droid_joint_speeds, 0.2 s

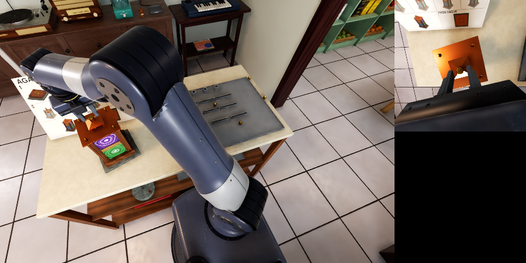R joints -42 40 64 -5 68 29, 494 365 273, 17 5 -98, 25 -97 0, 32. Torso joints 535. Base. Camera 7 132 757, 52 -18 -84, -33 -94 0

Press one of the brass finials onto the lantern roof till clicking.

[0.19, -0.20, 0.03, 0.07, 0.19, -0.18, 0.71, 0.000, 0.000, 0.000, 0.00]
